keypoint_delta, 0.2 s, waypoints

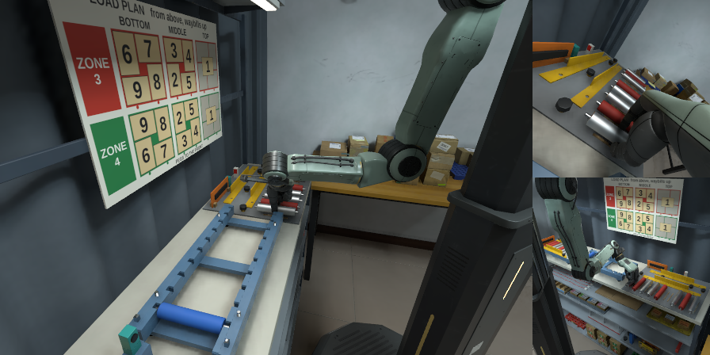R 45 488 811, 2 100 8, 25 -9 96, 11, tips 20 35 148, 20 78 150, 8 52 83, -13 49 74. Base. Camera 1385, 1 41 91, 100 -2 0

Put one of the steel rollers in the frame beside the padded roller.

R492461491504499509499501488t501516495i502485495m500500496r500501497 B500500500
